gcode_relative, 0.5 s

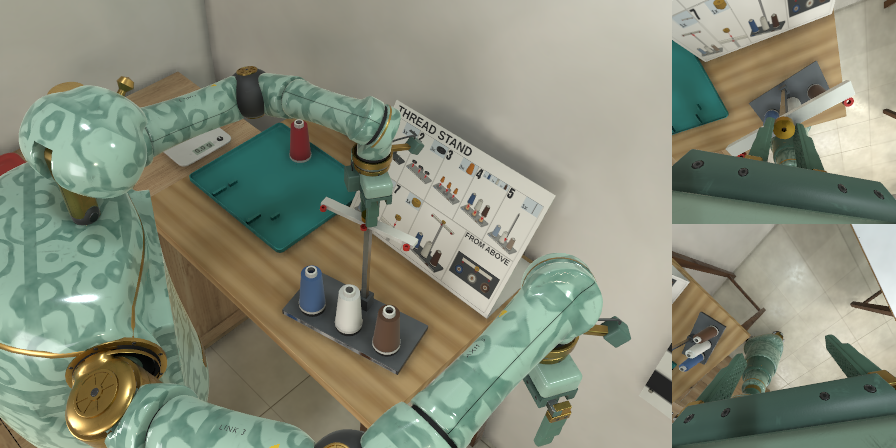R 530 -355 426, 0 0 -100, 0 -100 0, 110. L 494 124 293, 0 0 -100, -7 -100 0, 28. Base. Camera 168 -726 1236, 20 65 -73, 96 -29 0

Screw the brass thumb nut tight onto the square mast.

T2 G91 G1 X0.1 Y-0.1 Z-0.6 A-0.2 B-0.1 C-46.1 S20.9
